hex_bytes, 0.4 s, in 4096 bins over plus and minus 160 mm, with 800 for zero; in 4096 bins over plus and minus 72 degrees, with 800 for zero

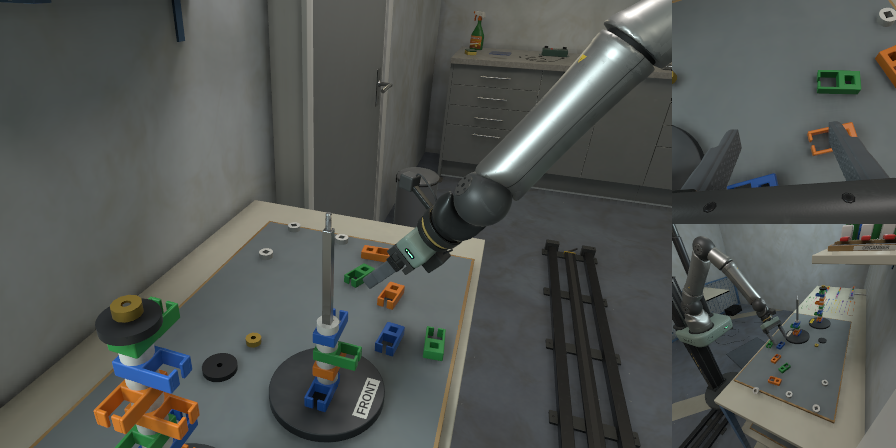R 91 446 693, -52 77 38, 58 0 81, 78. Base. Camera 566, 1 46 89, 100 -2 0

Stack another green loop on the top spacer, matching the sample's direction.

945B22B077987FC8814B7800800800
